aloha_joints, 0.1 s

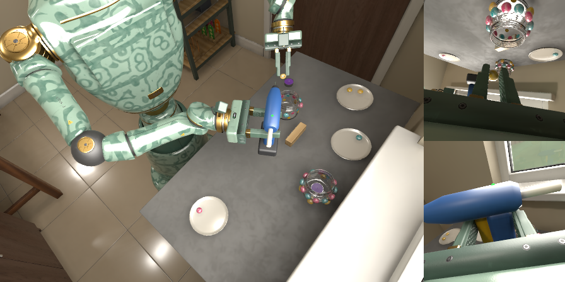R joints 72 6 -93 84 -23 -44 -66, 569 176 1036, 73 69 0, 69 -73 0, 51. L joints -38 67 34 126 101 -54 -13, 398 363 966, 56 -45 -70, 64 77 2, 17. Torso joints 341. Base. Camera 852 -113 1625, -50 19 -84, 57 81 -16
[-0.665, 1.161, 0.590, 2.200, 1.756, -0.936, -0.219, 0.16, 1.251, 0.097, -1.624, 1.466, -0.398, -0.771, -1.156, 0.46, 0.341, 0.000, 0.000, 0.000]

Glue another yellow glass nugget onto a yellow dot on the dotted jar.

[-0.722, 1.011, 0.580, 2.169, 1.664, -0.916, -0.268, 0.13, 1.250, 0.097, -1.623, 1.465, -0.399, -0.771, -1.155, 0.45, 0.342, 0.000, 0.000, 0.000]
